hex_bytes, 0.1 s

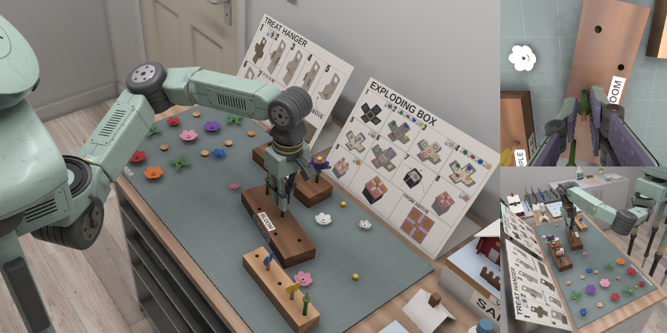R 85 859 899, 0 100 0, -81 0 -58, 13. Base. Camera 955, 1 65 76, 100 -1 0

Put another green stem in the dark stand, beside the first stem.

800800800800800800C5F800800800
